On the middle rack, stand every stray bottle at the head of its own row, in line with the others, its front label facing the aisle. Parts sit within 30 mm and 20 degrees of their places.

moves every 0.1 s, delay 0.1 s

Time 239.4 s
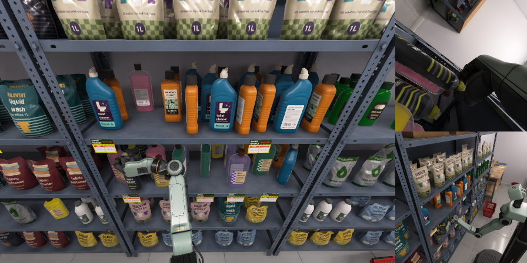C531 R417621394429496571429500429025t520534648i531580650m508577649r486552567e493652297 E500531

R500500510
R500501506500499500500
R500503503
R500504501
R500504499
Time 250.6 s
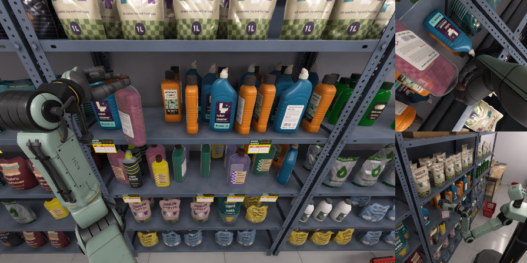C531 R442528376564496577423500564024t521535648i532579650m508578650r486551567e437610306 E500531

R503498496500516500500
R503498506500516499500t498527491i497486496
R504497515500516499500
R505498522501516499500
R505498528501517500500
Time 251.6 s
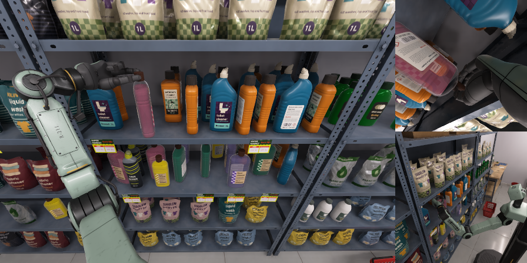C531 R449528394597496524476500597024t520535648i531579650m508578650r486551567e435594311 E500531

R504498518500507500500
R504499513500505500500
R503500507500503500500
R502501503
R501503500500500500500
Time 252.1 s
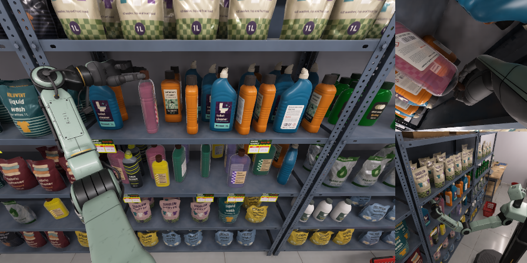C531 R450528402599496513487500599024t520535648i531579650m508578650r486551567e437584316 E500531

R501504499
R501503499
R500503498t498520494i499489497m500490497
R500503498t500507498i500496499m500496499
R500502499t501500500i500501500m500500499
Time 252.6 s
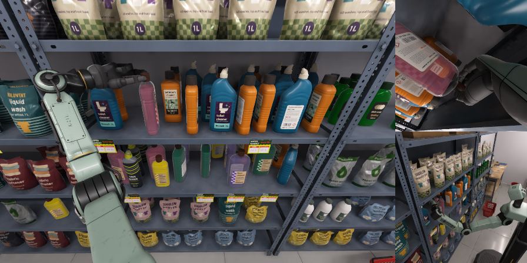C531 R450531402599496513487499599025t519535648i530579650m508579650r486551567e438586316 E500531

Rt501499500m500500499
Rt501499500i500501500m500500499
Rt501499500m500500499
Rt501497500i500502500m500502500
Rt500496500i500504500m500503500
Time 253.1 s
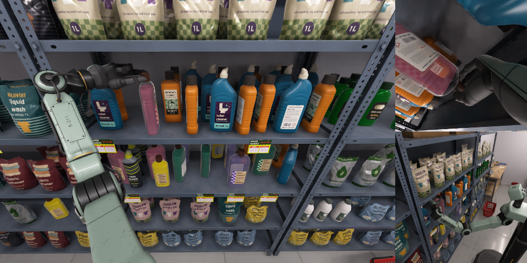C531 R450531402599496513487499599030t520533648i530582650m508582649r486551567e438586316 E500531

Rt500497500m500503500
hold
Rt500497500i501502499m500501500r500499502
Rt500494500i501506499m500505500r500498506
Rt500491500i501510499m500509500r501497508
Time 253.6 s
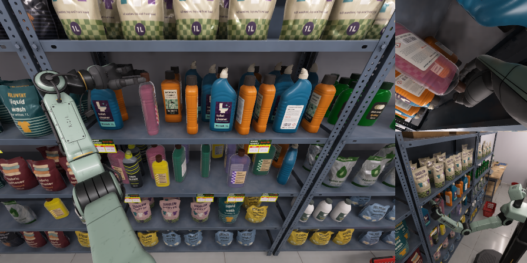C531 R450531402599496513487500599039t520529648i530586650m508586650r486551568e438587316 E500531

Ri500510500r501498508
Ri500506500m500503500r500499506
Ri500499501m500499500r500500504
Ri500496500
Ri500496500
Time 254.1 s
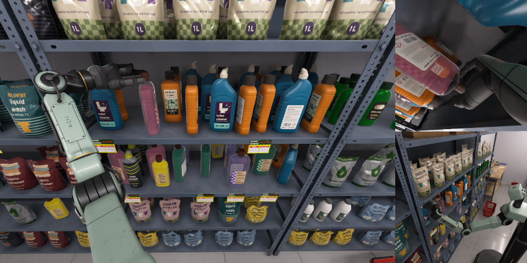C531 R450531402599496513487500599054t520521648i531595650m508593650r487548579e438587316 E500531

Ri500498500r500500501
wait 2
R497500499
R494500498
R488500497500499499500
R482500495
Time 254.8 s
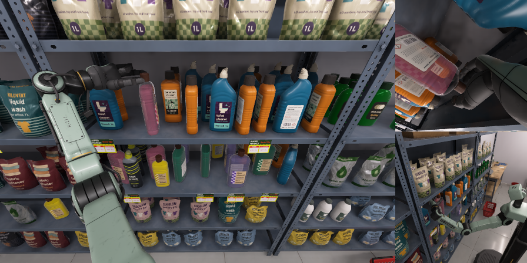C531 R449531402599496513487500599053t520520648i531593650m508592650r487548580e437586316 E500531

R479500490500499500500
R481500484
R486500480500499500500
R491500479
R495499484
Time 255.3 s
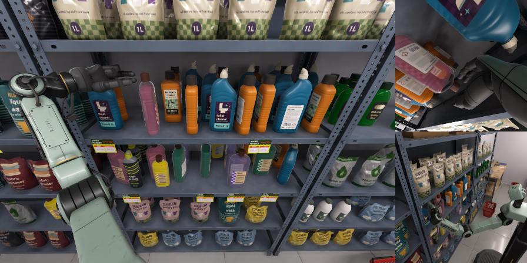C531 R439531395599496515485500599053t520520648i531593650m508592650r487548580e432586311 E500531

R497499491
R499500497
hold
hold
hold
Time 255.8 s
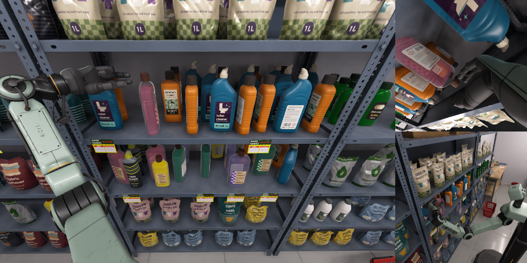C531 R438531391599496515485500599053t520520648i531592650m508592650r487548580e430588309 E500531

R501500499500499500500
R501500499500497500500
R502500498500494500500
R504499497500490500500
R505500496500487500500
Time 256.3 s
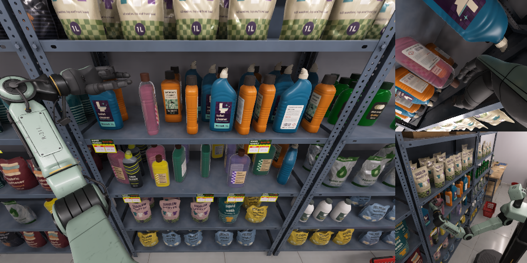C531 R438531390598496520480500598053t520520648i531592650m508592650r487548580e430591308 E500531

R507500495500484500500
R507500496500483500500
R508499496500483500500
R508499495500483500500
R508500495500482500500
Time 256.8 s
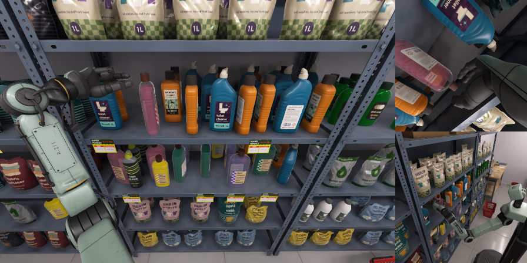C531 R441531389587496549451500587053t520520648i531592650m508592650r487548580e434604307 E500531

R509500496500482500500
R509500497500483501500
R509500497500483501500
R509499497500483500500
R509499497500482500500
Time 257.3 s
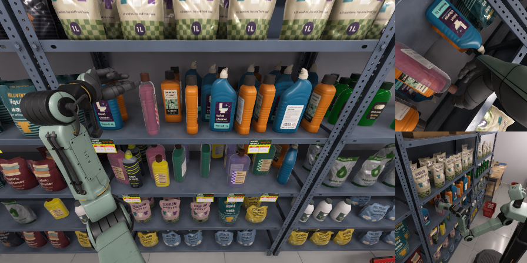C531 R444531388565496576424500565053t520520648i531592650m508592650r487548580e442612310 E500531

R509500498499482500500
R510500498499483500500
R510500498500483501500
R509500499499482501500
R510500499499482500500
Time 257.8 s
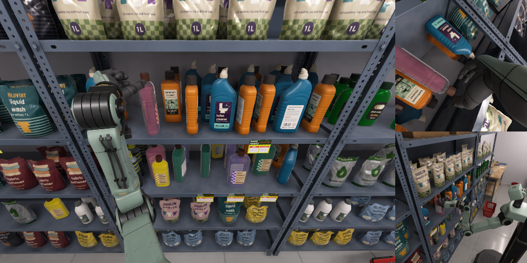C531 R447531387536495593407500536053t520520648i531592650m508592650r487548580e457614319 E500531

R511500500499482500500
R510500500499482500500
R510500501499482500500
R509500501499483501500
R508500503499485501500
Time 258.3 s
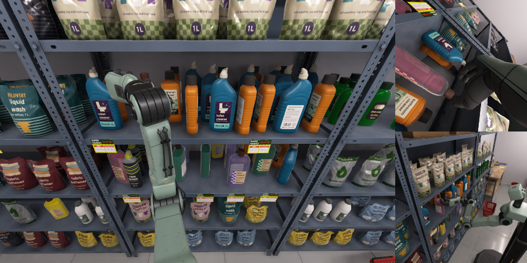C531 R451531386502495600400501502053t520520648i531592650m508592650r487548580e480614328 E500531

R506500506499488500500
R504500506499492500500
R502500504499496501500
hold
R500500501500499500500
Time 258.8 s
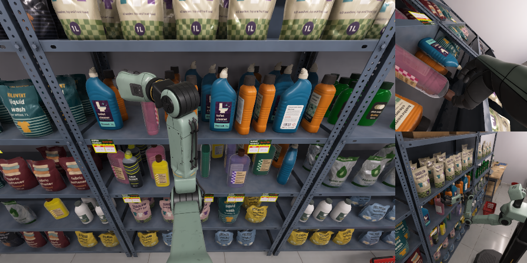C531 R453531387483496598402500483053t520520648i531592650m508592650r487548580e493613331 E500531

hold
hold
R501500502
R501500505500498500500
R501501510500496500500
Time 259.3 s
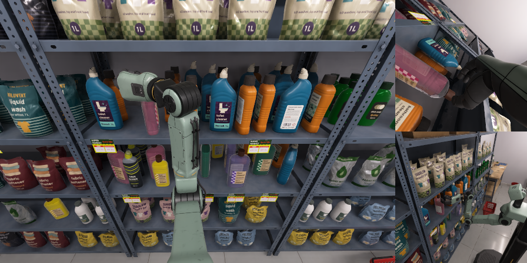C531 R453531388482496598402500482053t520520648i531592650m508592650r487548580e494613331 E500531

R503501515500494500500
R503500520500491500500
R503500523500490500500t500501500i500499500m500498500
R503500521500491500500t500505500i500495500m500495500
R501500517500493500500t500508500i500492500m500492500
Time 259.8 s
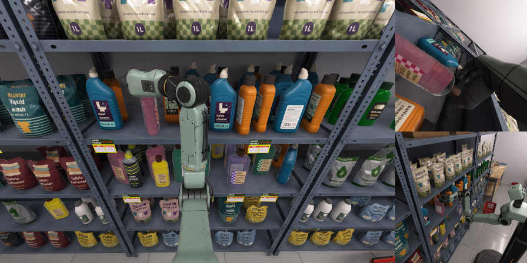C531 R453531397469496595405500469053t520520648i531592650m508592650r487548580e501611332 E500531

R501499511500496500500t500510500i500489500m500490500
R500499506500497500500t500510500i500489500m500489500
Rt500509500i500489500m500489500
Rt500499500i499500500m500500499
Rt500508498i499497499m500498498r500500498
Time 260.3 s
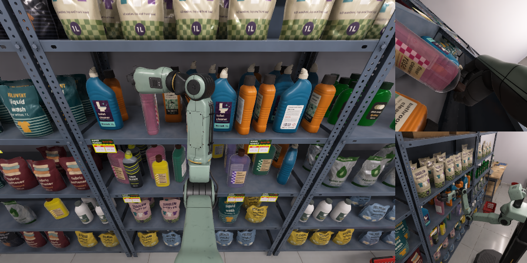C531 R453531402461496592408500461028t520531649i531579650m508579650r487548580e504609334 E500531

Rt502520494i498493497m500493496r500500496
Rt502526491i499487496m499488495
Rt502524492r500500496
Rt502525492i498485496m499485495r500500497
R501496500r500500497
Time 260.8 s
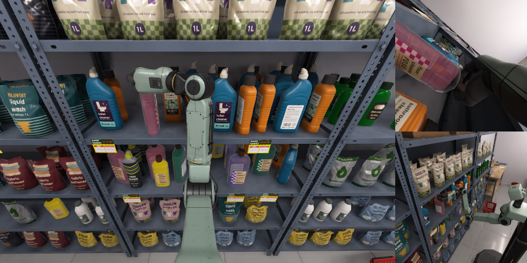C531 R453531402461496592408500461026t520534648i531579650m508579649r487548575e504609333 E500531

R501493500r500501497
R500491498501501500500m500487495r500501497
R499490495501502501500
R499491490501503501500r500501497
R499494486501505500500
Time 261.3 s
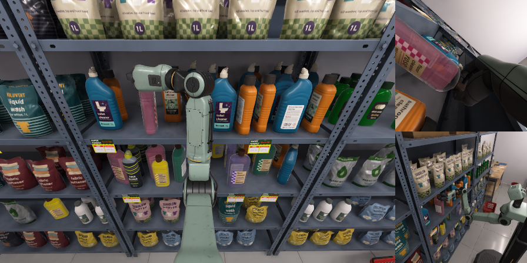C531 R454529402462497593407500462025t522534648i530579650m508578649r487549571e503607334 E500531

R497495482500508500500
R495496478500510500500t499526492r500502498
R494496472500512500500
R492497468500514500500
R491498467501516501500
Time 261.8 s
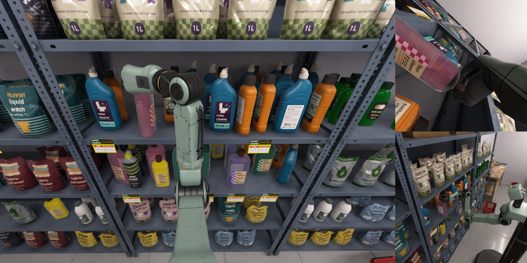C531 R452527392478497597402501478025t522533648i530578650m509578649r487552567e496609333 E500531

R491498466500517501500
R490498467500516500500
R490498470500516500500t498526491i499486496m499488496
R492500473500515500500
R493502474500515500500
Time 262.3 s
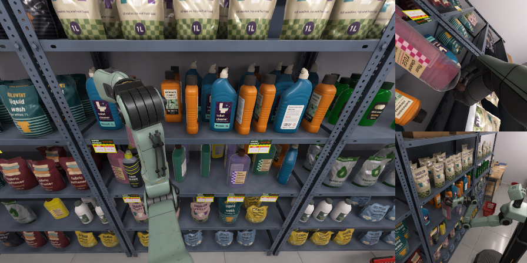C531 R449528375508496600400500508025t522533648i531578650m509578649r487552567e470610327 E500531

R494505476500515500500
R496509479500516500500
R499513482500517500500
R503518486500517499500
R507524491500517499500
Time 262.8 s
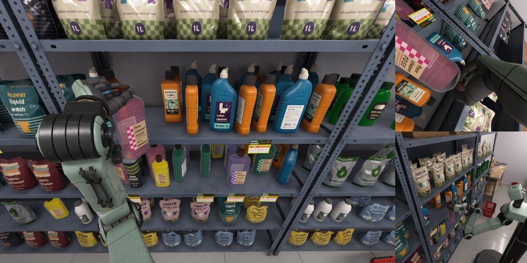C531 R448533362536496593407499536025t521534648i532578650m509578650r487552567e445614310 E500531

R512530497500516499500
R515534501500516499500
R519538504500515499500
R521541505500515499500
R523543506500514500500
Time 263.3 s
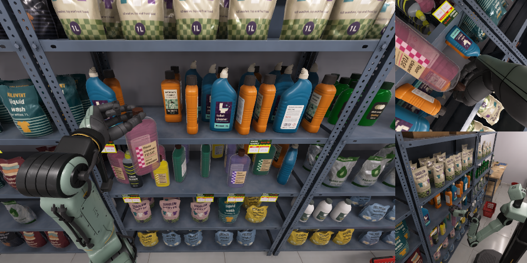C531 R456551360562496578422500562025t521534648i532578650m509578650r487552567e446633294 E500531

R524544507500513500500
R526545508500512499500
R526544508500511500500
R527544508500511500500
R527543508500510500500
